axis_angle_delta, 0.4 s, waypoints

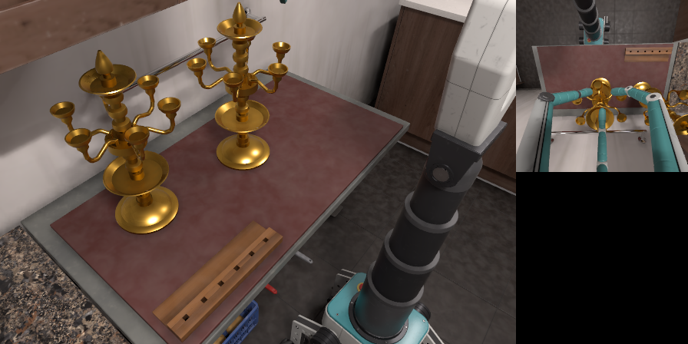R 389 114 513, 1 1 -100, 45 89 1, 43, tips 0 -28 200, 24 13 199, -24 14 199. Base. Camera -116 705 791, 50 -51 -70, -71 -70 1

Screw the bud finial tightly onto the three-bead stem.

position: -2.7 -0.1 -1.6; rotation: 0.06 1.00 -0.07 0.6; gripper: 4.3; thumb: 0.0 0.0 0.0; index: 0.1 0.0 0.0; middle: 0.0 0.0 0.0
base: 0.0 0.0 0.0
